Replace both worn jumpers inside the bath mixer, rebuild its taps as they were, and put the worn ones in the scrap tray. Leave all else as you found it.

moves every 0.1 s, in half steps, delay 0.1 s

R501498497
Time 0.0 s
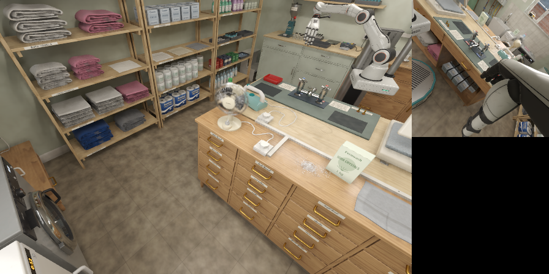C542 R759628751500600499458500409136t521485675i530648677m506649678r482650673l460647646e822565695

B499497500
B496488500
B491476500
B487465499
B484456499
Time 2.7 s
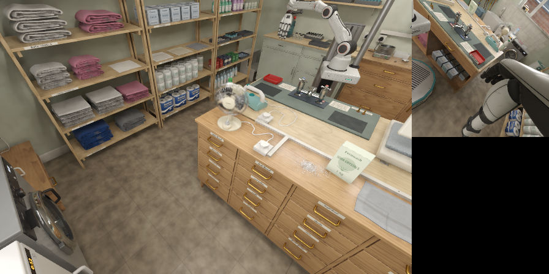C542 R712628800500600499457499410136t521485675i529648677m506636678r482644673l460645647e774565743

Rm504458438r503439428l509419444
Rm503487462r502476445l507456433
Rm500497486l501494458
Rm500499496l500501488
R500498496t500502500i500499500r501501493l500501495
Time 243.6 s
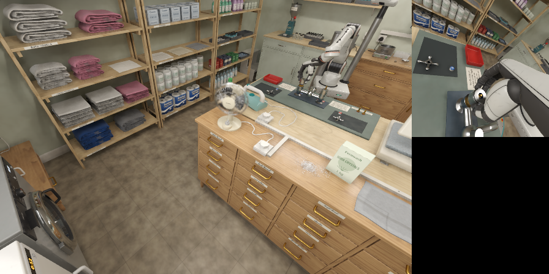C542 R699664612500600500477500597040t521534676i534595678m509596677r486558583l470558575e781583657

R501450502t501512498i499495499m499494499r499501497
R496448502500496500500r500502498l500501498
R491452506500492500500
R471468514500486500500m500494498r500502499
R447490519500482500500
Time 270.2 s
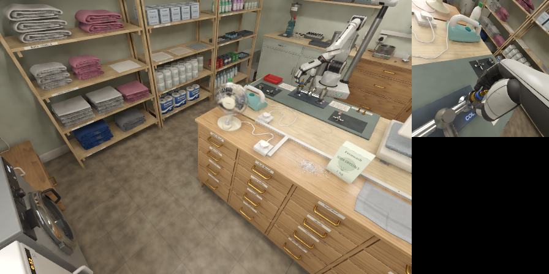C542 R700672613500600498404501529030t521540675i534592678m508591677r486561579l468560572e802574682

R499500498504596498500
R499502498501598497500m499499500
R499502498501598497500m499500500
R500502500501602497500r501500500
R500502500500602496500
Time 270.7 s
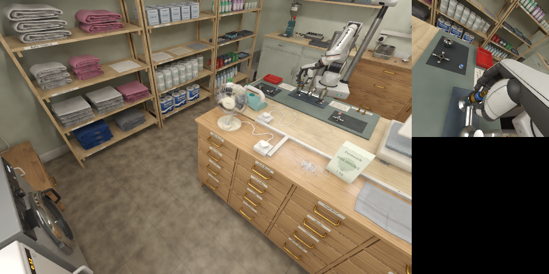C542 R699672612498600499466500594030t521540676i534592678m508590677r486561579l468560572e785580661

R500504500500604496500m501500500
R500504500500602496500
R500502500498602496500
R501502502497602497500r499500500
R501500502497600499500
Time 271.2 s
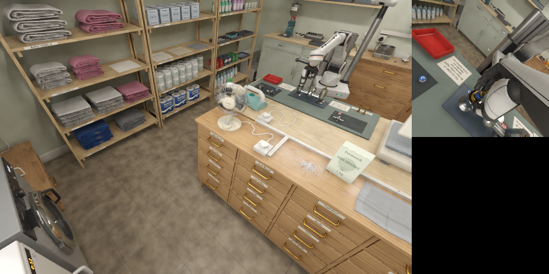C542 R699672612498600501560500580030t521540676i534592678m509591677r487561580l468560572e765595649

R501500502497590497500
R501500502497576497500
R501498502497560499500m500501500r500500501l501499501
R503496501496536500500i500501500m500503500r500499502l501500502
R503496501496514500500l501500502
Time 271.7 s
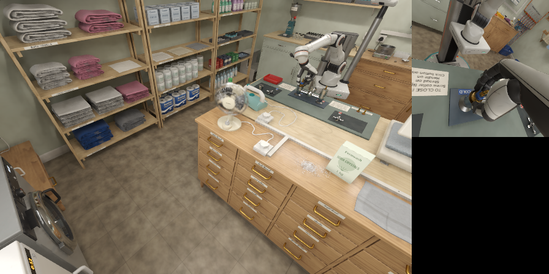C542 R699673612500600502598500521030t521540676i534592678m509592678r486561580l468559573e756598654

Rl501499502
hold
Rt500500501
Rt500502501i500497500m500496500r500497512l501497510
R501498502
Rt500504500i500497500m500496500
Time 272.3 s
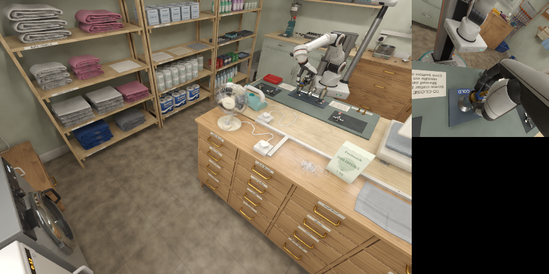C542 R699672612500600500598500518031t521540676i534592678m509593678r486559584l469557577e756598655

Rt500499500i500501500m500496500
R501500502500498500500t501504499i499499500m500499500
Rt501513497i499494499m500495498r500501497l501501497
R501498502500496500500t502520494i498491497m500492496r500500496l501501496
R503498501500492500500t502517496i499492498r500500496
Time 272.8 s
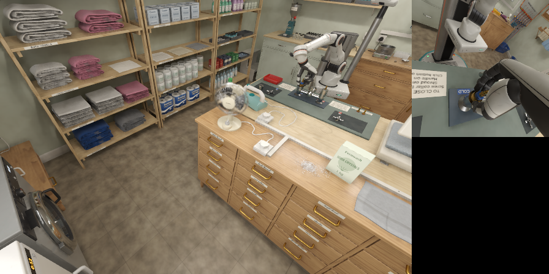C542 R699672612500600500598500519027t521542676i534591678m509590678r486557593l470556584e755598655

R503498501500482500500t501515496m500493497r500500496l501501496
R503498501500468500500r500500496
R503498501501450502500r500501496l501501497
R503498501501428502500t501517496i499491498m500492498r500501496l500501497
R503498501500412500500t502520494i498490497m500491497r500501496l500501497
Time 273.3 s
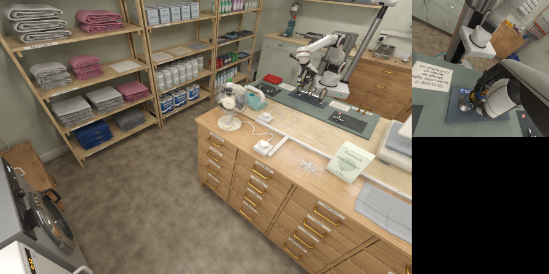C542 R699672612500600500590500543025t521543676i534590678m509590677r486557586l470557578e757599652

R503498501503404501500t502521494i498489497m500490496r499501496l500501497
R503498501503398501500r499501496l500501497
R501498502503400501500l500501497
R501498502501400502500r500502498
R501498502501396502500
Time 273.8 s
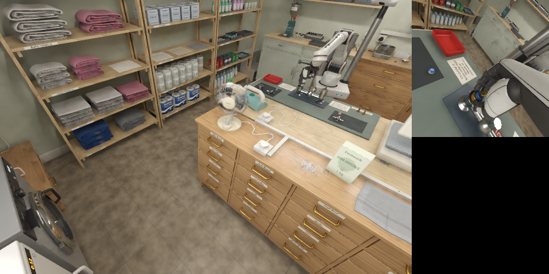C542 R699672612501600499522500598024t520544676i534589678m509589677r486559581l469559573e770591650

R501498502502400504500
R501498502500402504500
R502498504499400503500
R502498504499402503500
R502498504499404503500
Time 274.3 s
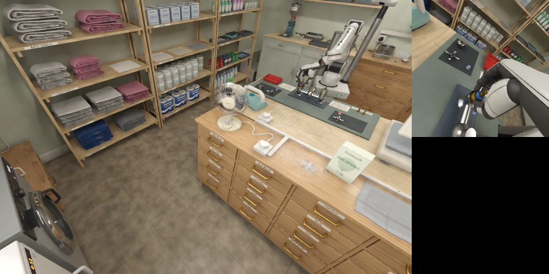C542 R700672612501600500431501572024t520543676i534589678m509589677r486560580l469559572e790577667

R502498504498404501500
R501498502498410501500
R501498502498422501500
R502498504496436502500
R502498504496446502500
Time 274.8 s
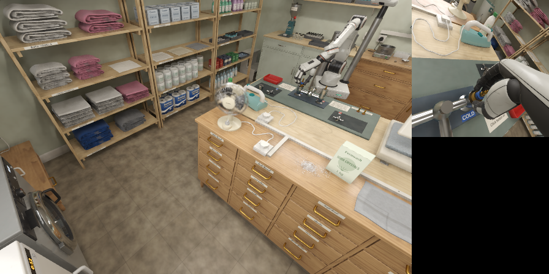C542 R700672612501600502400501493024t520544676i534590678m509589677r486560580l469559572e804573685

R501498502498456501500
R501498502498462501500
R501498502497464499500
R501500502497466499500
R501500502497468499500
